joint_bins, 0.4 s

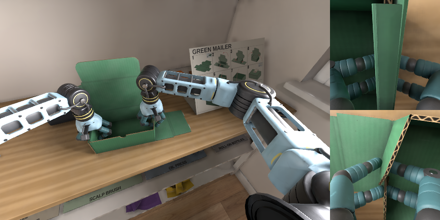R joints 80 33 -81 91 -99 93 147, 505 -119 31, 1 1 -100, 0 100 1, 2, tips 19 -11 127, 19 7 117, -19 6 107, -19 -6 107. L joints 92 26 -102 79 -86 80 136, 533 111 5, -1 0 -100, 11 99 0, 8, tips 19 13 106, 19 -11 106, -19 -12 106, -19 13 105. Torso joints 649. Base. Camera 129 -30 491, 66 -26 -71, -36 -93 0

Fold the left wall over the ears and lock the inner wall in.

134 128 132 131 133 136 130 83 128 114 117 128 153 127 128 166 145 128 91 145 134 122 129 129 128 135 135 176 128 157 147 128 96 148 128 96 148 128 159 149 129 128 128 128
